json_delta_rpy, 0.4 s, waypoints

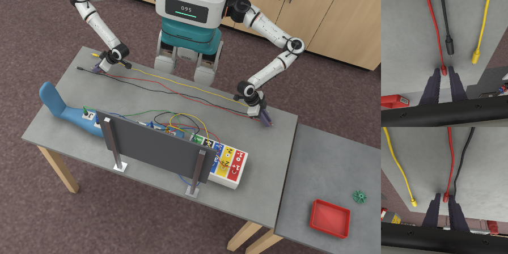R 379 -395 17, -6 -62 -78, 99 -11 0, 19. L 419 518 17, 3 62 -79, -100 4 0, 20. Base. Camera 1360 262 1449, -48 -6 -87, -26 96 8

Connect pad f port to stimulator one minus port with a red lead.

{"right": {"position": {"x": 0.4, "y": 0.8, "z": -2.0}, "rotation": {"roll": 0.4, "pitch": 0.0, "yaw": 0.1}, "grip": 0.00}, "left": {"position": {"x": 0.1, "y": 0.0, "z": -1.0}, "rotation": {"roll": -0.1, "pitch": 0.2, "yaw": 0.0}, "grip": 0.00}, "base": {"forward": 0.1, "left": 0.0, "turn_left": 0.0}}
